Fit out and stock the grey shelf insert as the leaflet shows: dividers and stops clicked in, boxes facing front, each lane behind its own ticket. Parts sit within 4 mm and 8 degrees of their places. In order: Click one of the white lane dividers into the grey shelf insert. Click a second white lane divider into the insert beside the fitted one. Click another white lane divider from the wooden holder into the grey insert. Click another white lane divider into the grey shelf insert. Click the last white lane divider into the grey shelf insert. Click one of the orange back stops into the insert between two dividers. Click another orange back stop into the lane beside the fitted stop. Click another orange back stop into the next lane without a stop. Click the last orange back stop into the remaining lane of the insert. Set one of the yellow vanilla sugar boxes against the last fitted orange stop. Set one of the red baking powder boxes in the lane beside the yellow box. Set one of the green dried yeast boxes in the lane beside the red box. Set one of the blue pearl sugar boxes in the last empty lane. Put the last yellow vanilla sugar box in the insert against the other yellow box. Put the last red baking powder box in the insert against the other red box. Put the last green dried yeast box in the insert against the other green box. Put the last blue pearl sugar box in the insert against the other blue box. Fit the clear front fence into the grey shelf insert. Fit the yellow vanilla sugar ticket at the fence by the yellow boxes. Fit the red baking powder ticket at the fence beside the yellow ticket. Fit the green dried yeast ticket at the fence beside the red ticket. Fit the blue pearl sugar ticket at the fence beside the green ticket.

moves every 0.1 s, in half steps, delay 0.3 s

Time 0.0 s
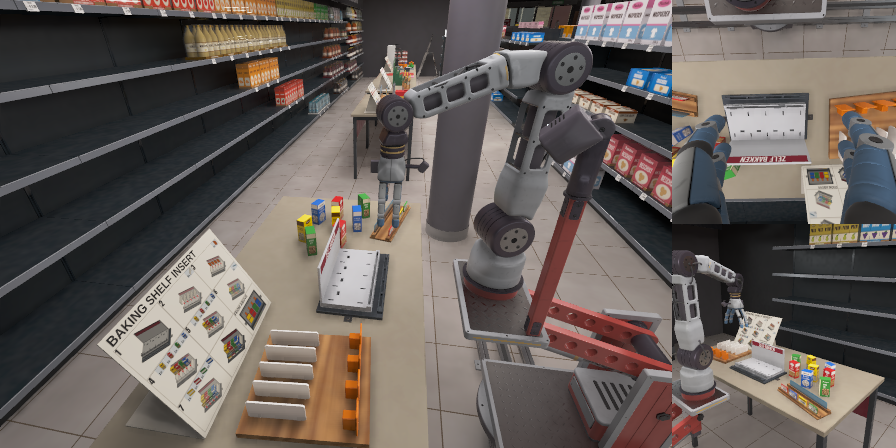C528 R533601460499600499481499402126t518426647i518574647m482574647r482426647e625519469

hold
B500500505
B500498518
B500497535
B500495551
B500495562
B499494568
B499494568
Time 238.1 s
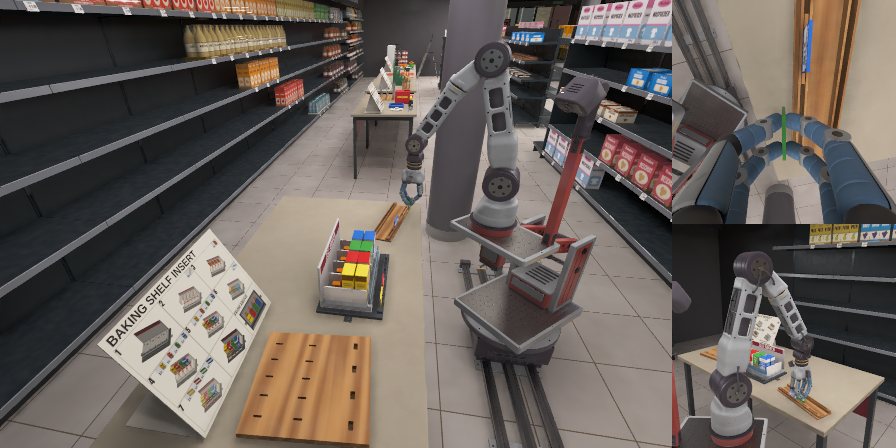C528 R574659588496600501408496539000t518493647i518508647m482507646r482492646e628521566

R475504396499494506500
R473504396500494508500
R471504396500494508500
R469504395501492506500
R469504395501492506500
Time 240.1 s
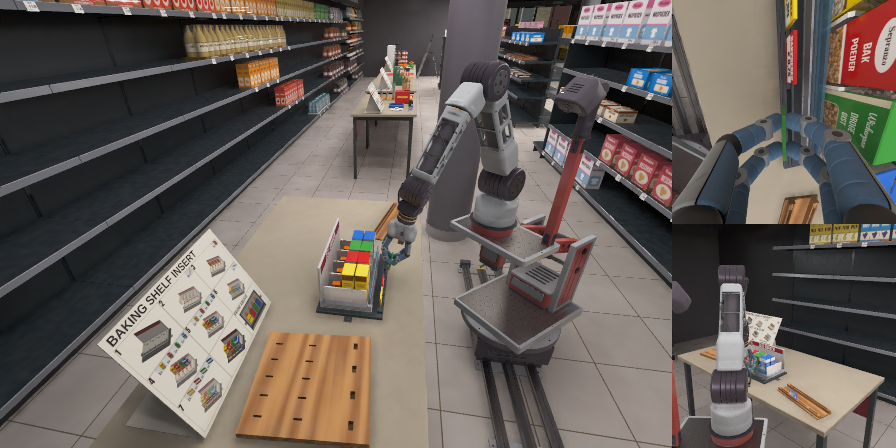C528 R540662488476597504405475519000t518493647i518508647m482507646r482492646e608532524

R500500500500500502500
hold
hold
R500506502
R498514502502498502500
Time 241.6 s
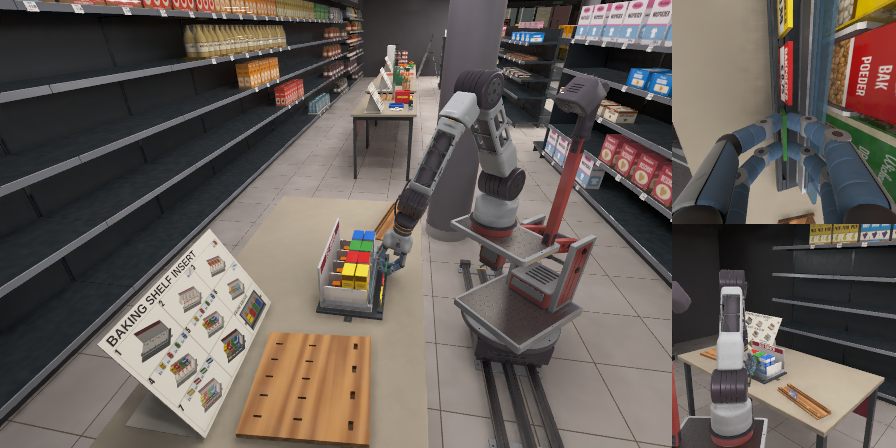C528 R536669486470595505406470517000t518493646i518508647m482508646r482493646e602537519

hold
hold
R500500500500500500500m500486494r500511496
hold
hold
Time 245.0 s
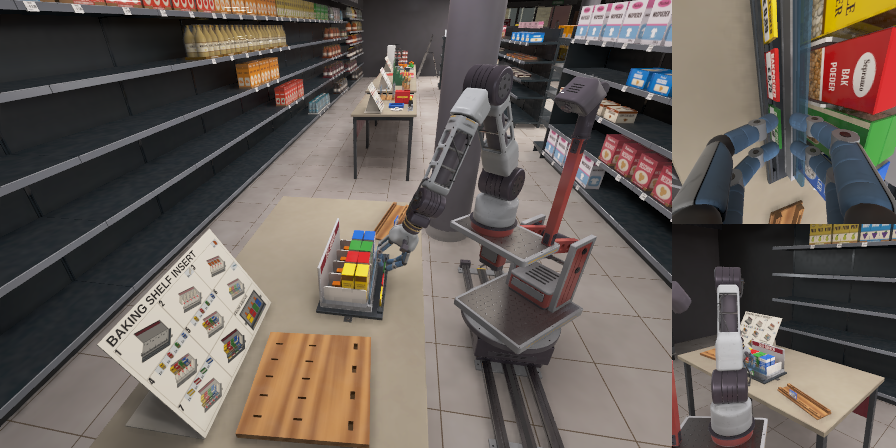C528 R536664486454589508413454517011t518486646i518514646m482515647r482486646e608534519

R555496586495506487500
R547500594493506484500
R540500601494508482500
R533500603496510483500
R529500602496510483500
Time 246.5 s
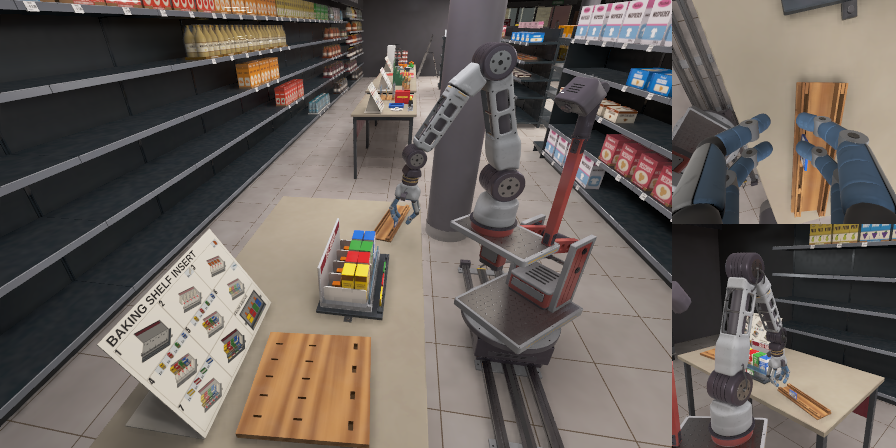C528 R560659555490600500408491538028t518478646i518522646m482522647r482478647e624522555

R488516538501502494500
R493512521
hold
hold
hold
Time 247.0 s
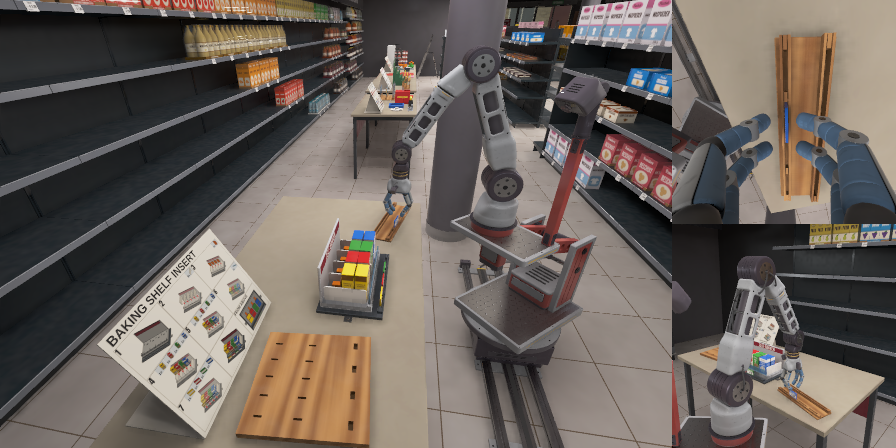C528 R557661571498600499409499541028t518478646i518522646m482522647r482478647e616524561

R499522496t500501500i500499500m500498500r500502500
R499544494t500504500i500495500m500495500r500506500
R499546496
R500532500500500502500t500504500i500495500m500495500r500506500
R498518500t500504500i500495500m500495500r500506500
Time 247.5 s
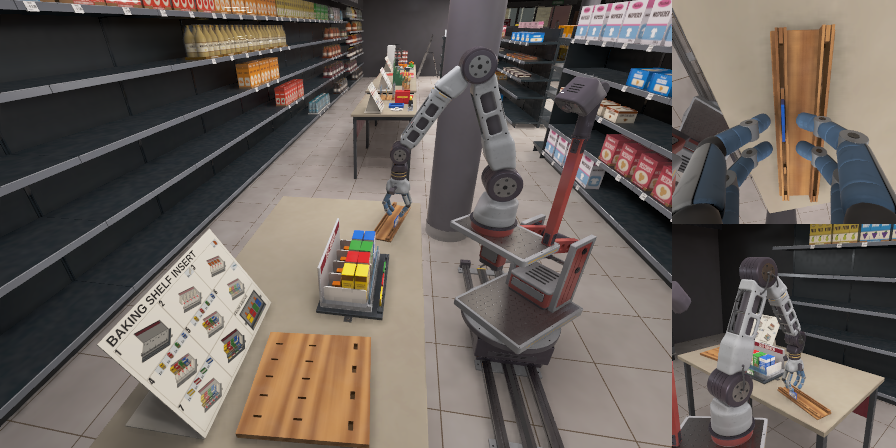C528 R556663572499600500409499541028t518478646i518522646m482521647r482478647e613525562

R500504500t500504500i500495500m500495500r500506500
Rt500504500i500495500m500495500r500506499
Rt500504500i500495500m500495500r500506499
Rt500504500i500495500m500495500r500506500
Rt500504500i500495500m500495500
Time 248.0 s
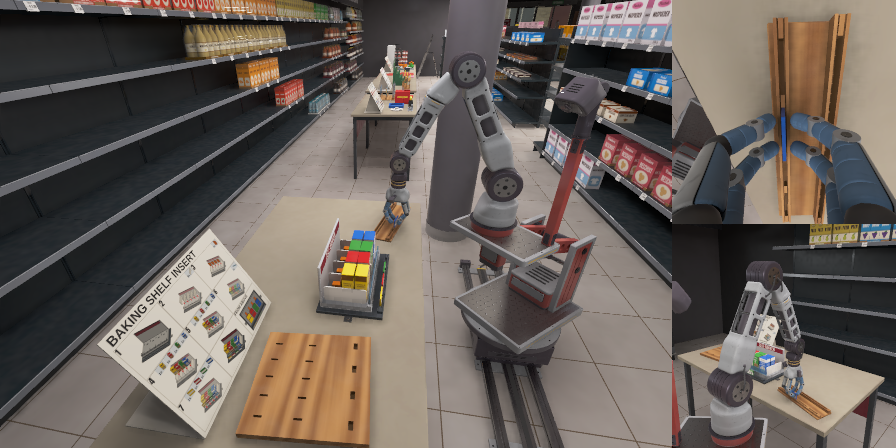C528 R556670571498600500409499541014t518484646i518514647m482514647r482487647e607528563

Rt500504500i500495500m500499500r500499500
R500498500t500504500i500500499r500499499
R500482500t500501500i500498499m500497499r500504499
R501462494t500503498i500493497m500492497r500510497
R511458466502498502500t500506497i500487495m500487495r500514495
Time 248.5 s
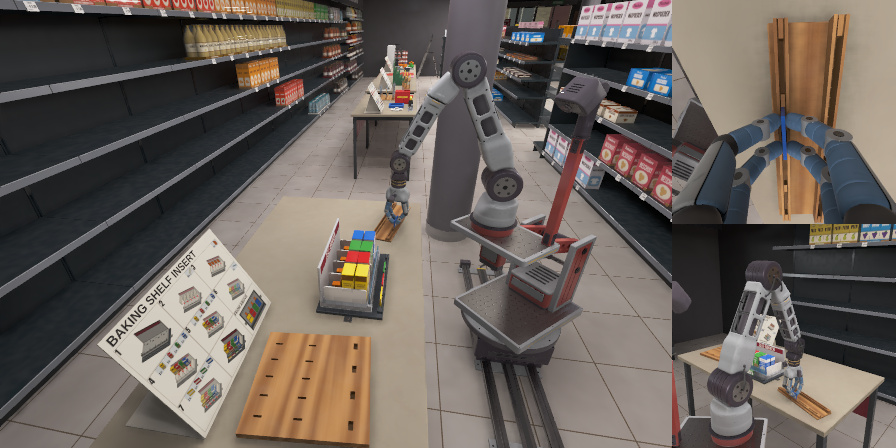C528 R556670571498600500409498541002t518490646i518508647m482509647r482492647e607528563

R518468434501494504500t500508496i500485494m500485493r500515493
R520484408501492506500i500487494m500485493
R514494399502492509500
R505500393502490511500t500508496
R494500392502488511500
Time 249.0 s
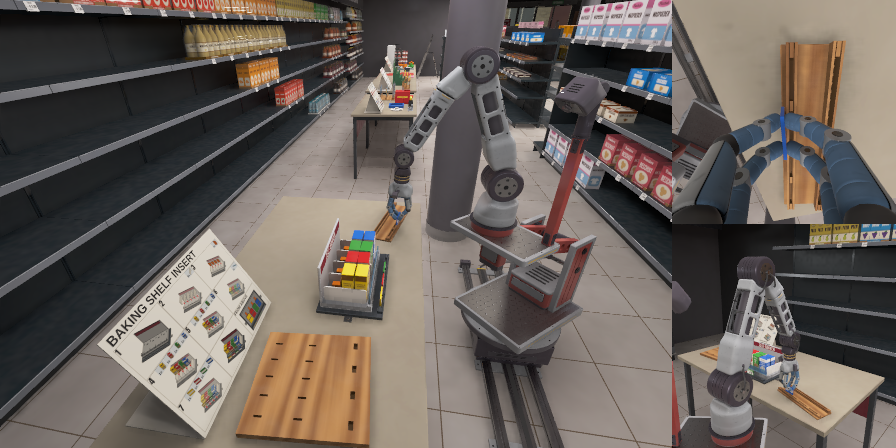C528 R558663564496600500408497540000t518491646i518507646m482508647r482493647e616524559

R484502394502488511500
R478500395501490513500
R471500396501490513500
R467500399502490511500
R460502410502490509500
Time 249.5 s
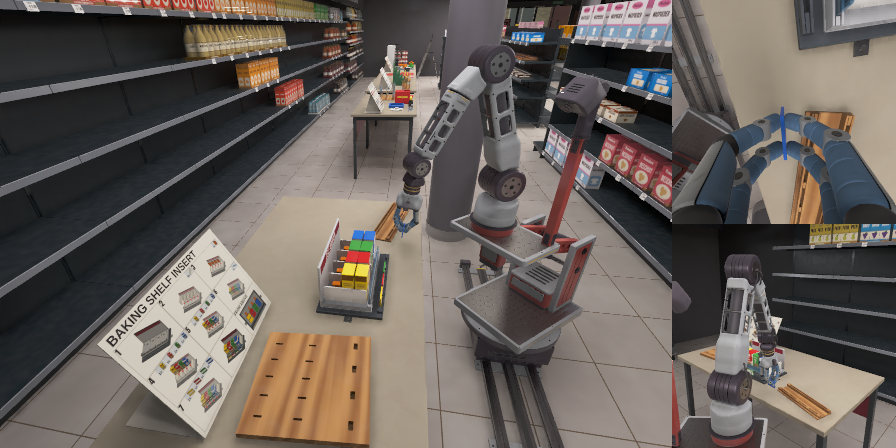C528 R558662537487599502406487531000t518491646i518507646m482508647r482493647e620523548

R456500421502492509500
R453502433502492509500
R456504446501494506500
R464510459501496504500
R471514471
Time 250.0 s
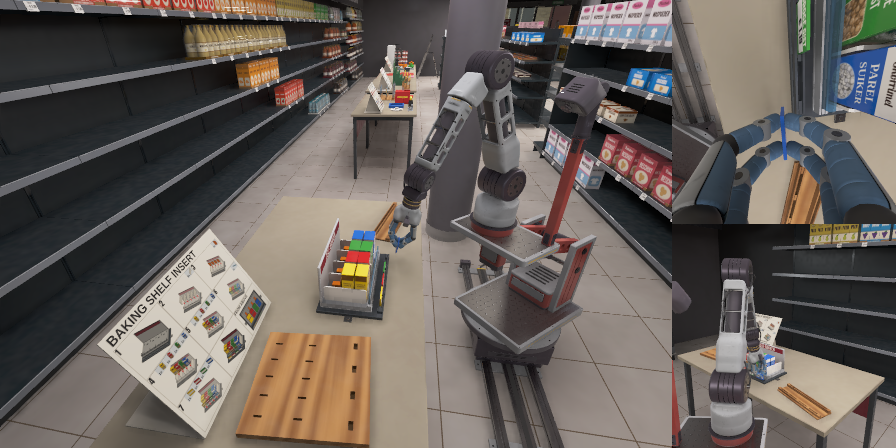C528 R549662512478597504405478522000t518491646i518507646m482508647r482493647e614527536

R485512484
R495504495
hold
hold
R498506502498504502500
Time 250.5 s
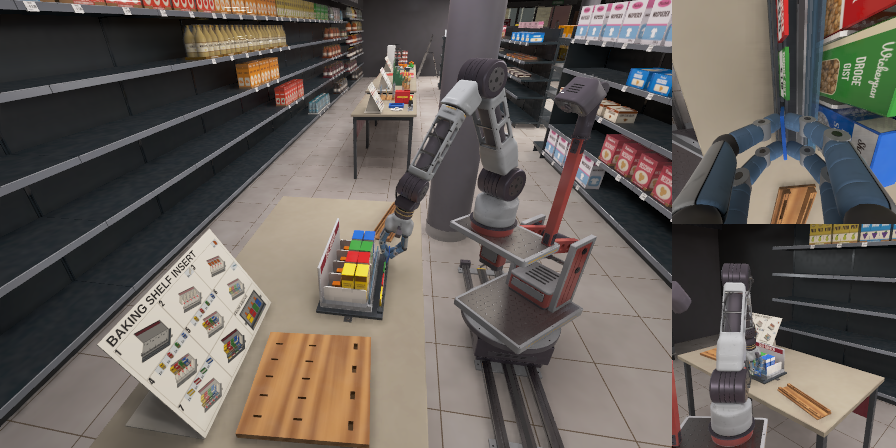C528 R540664502475597504405474519000t518491646i518507646m482508647r482493647e608531530

R496512501498508502500
R496516501498506500500
R498514500
R500514500
R500512500
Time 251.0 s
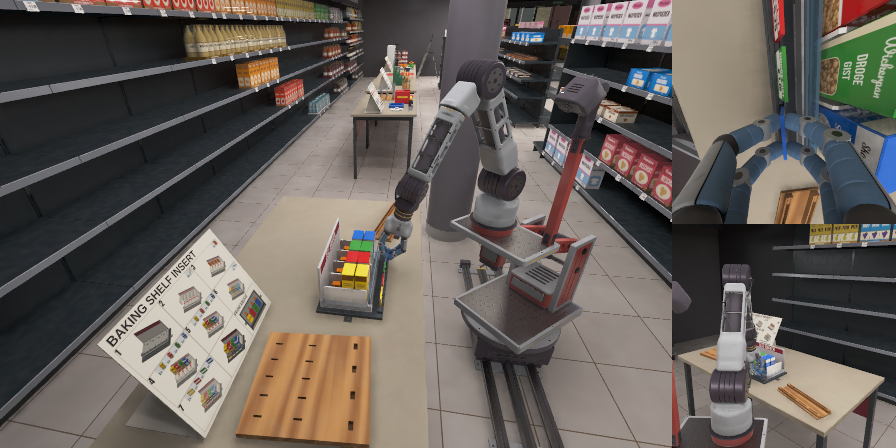C528 R540666502474597504406474522000t518491646i518507646m482508647r482493647e607531529

R498510502500500502500
R496508501501500506500
R498508502503500513500
R498508500504500517500
hold
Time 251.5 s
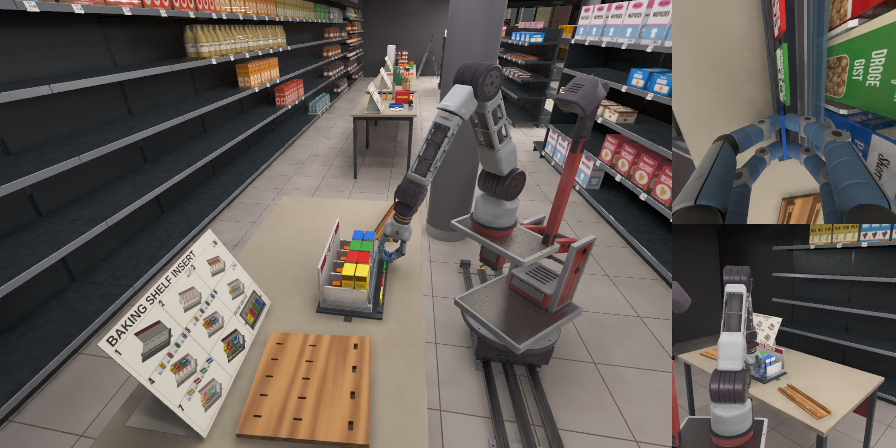C528 R539669502474596504406473523000t518491646i518506646m482508647r482493647e604533528

R498506500501500504500
R498506500500500502500
hold
hold
R500500500
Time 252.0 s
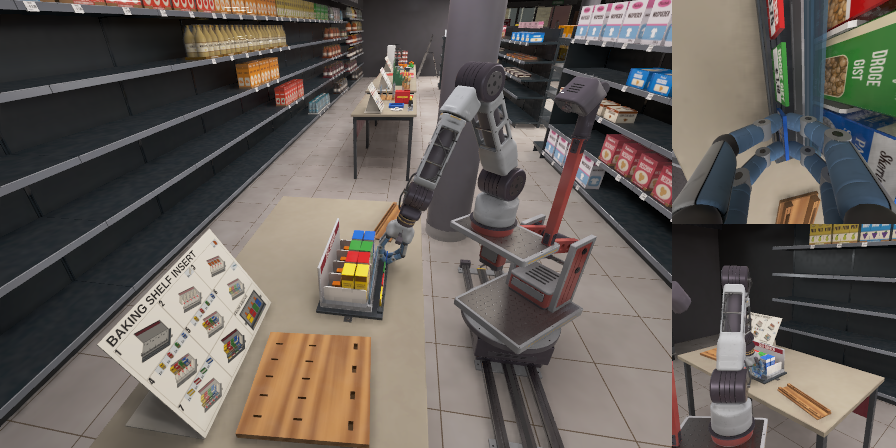C528 R539669502465594506409465522000t518492645i518507646m482509647r482494646e605533527

hold
hold
hold
hold
R500500500
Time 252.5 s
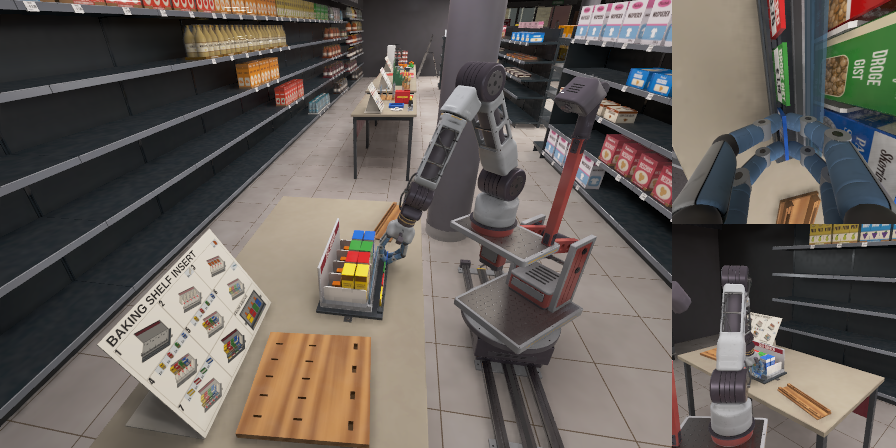C528 R539669502465594506409465522000t518492645i518507646m482509647r482494646e606533527

hold
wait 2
R498504500501500504500t500505498i500490496m500488495r500510496
R498506500503498507500t500502500i500496499m500496499r500503499
R500506500504496509500t500499500i500501500m500501500r500499500
R500506500504496511500
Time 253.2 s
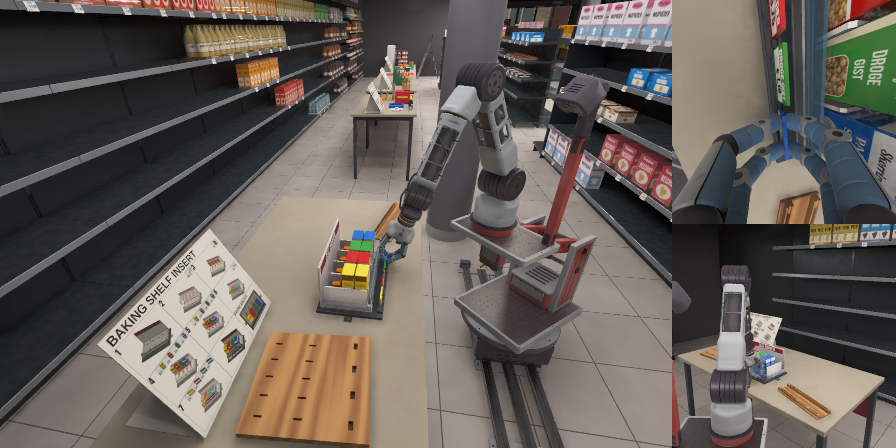C528 R539669502465593506409464522000t518492645i518507646m482509647r482494646e606533527

R500504500504496511500t500498500i500500499m500500499r500499500
R500498500502496509500i500500499m500500499r500499500
R498492500502496509500t500497500i500502500m500503500r500497500
R496486501t500497500i500503500m500503500
R494488501t500498500r500498500
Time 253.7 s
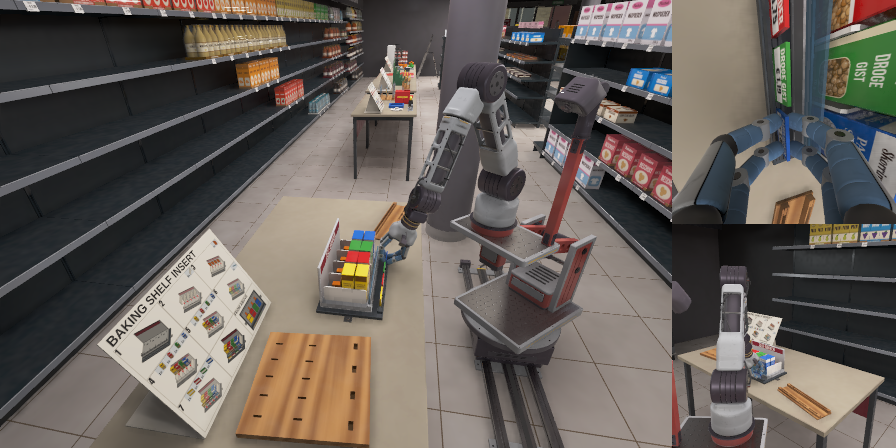C528 R539670502457590508412456519003t518490646i518510647m482511647r482492647e606533525

R491494502i500502500m500502500r500498500
R494498501r500497500
R498498502t500499501i500501500
R502496500
R504492499
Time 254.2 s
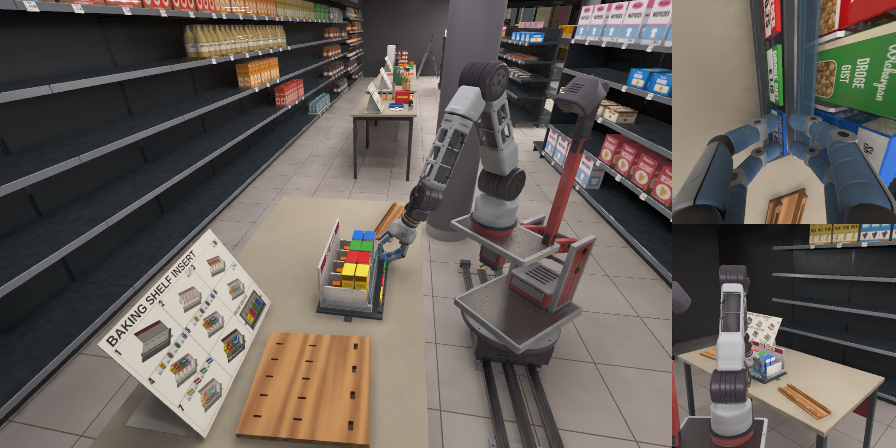C528 R537668502454588508413453517009t518488646i518513647m482514647r482488647e607532526

R506482499t500499500
R504476499
R502484498m500499500
hold
R500500500
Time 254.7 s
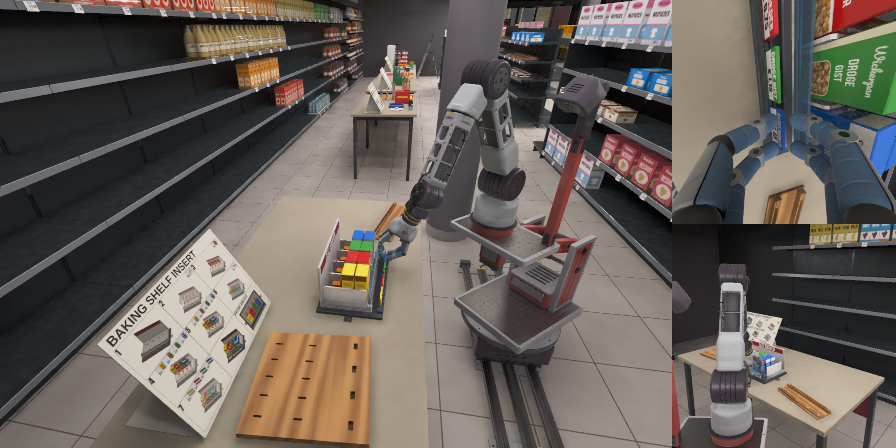C528 R538665502454588508413453517011t518486646i518514647m482515647r482486647e609531527

hold
Rt500499500i500502500m500502500r500498500
R498506502499500496500
R493514503498500491500
R493520503
R496522501501500496500
R498520500500500498500
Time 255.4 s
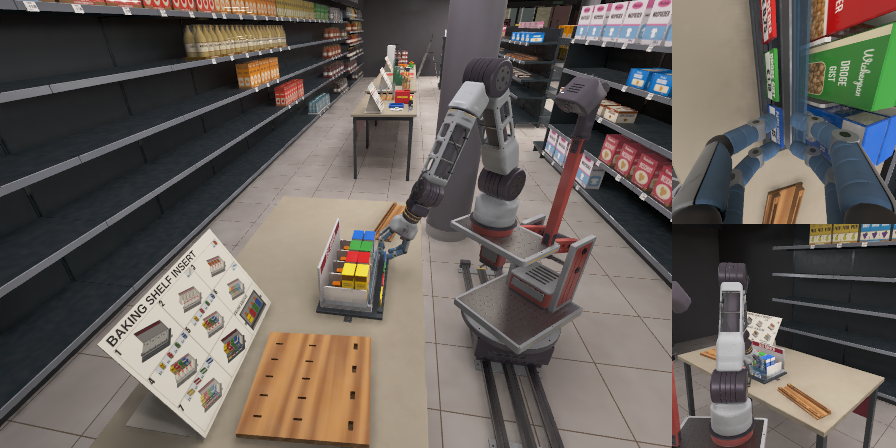C528 R538664502455589507413454517014t518485646i518515647m482515647r482485647e610530528

R498514500
R500508500
hold
hold
R500500500
